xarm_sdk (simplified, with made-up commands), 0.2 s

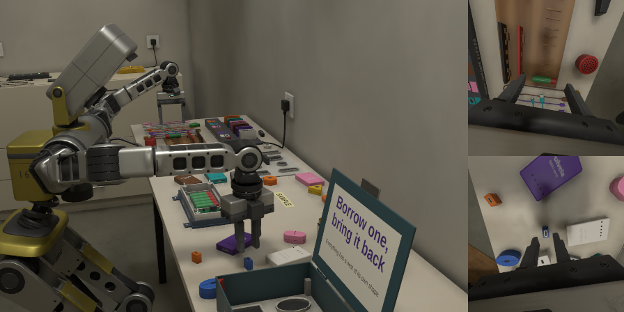R 529 -397 860, 0 0 -100, 86 51 0, 28. L 246 659 886, 0 -1 -100, -99 -16 0, 78. Base. Camera 516 -1533 1430, -1 95 -30, 100 0 -3
right.set_servo_cartesian([528.9, -397.4, 860.0, 180.0, 0.0, 120.5])
right.set_gripper_position(216)
left.set_servo_cartesian([245.9, 658.9, 886.1, 180.0, -0.7, -80.6])
left.set_gripper_position(601)
base.move(0.0, 0.0, 0.0)

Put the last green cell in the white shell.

right.set_servo_cartesian([529.0, -397.4, 859.9, 180.0, 0.0, 120.5])
left.set_servo_cartesian([242.6, 677.0, 861.8, 180.0, -0.1, -75.8])
